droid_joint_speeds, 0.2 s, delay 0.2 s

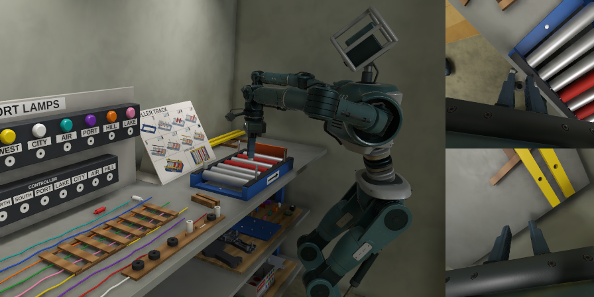R joints 111 66 -121 36 -75 90 -71, 429 -682 971, 0 0 -100, 63 -78 0, 30. L joints 111 47 -106 106 -76 86 66, 446 202 987, 1 0 -100, 16 -99 0, 18. Torso joints 357. Base. Camera 449 1520 1365, 7 -96 -27, -100 -8 4

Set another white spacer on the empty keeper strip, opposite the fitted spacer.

[0.00, 0.00, 0.00, 0.00, 0.00, 0.00, 0.00, 0.72, -0.12, -0.11, -0.05, 0.12, -0.12, -0.16, 0.14, 0.93, 0.000, 0.000, 0.000, 0.00]
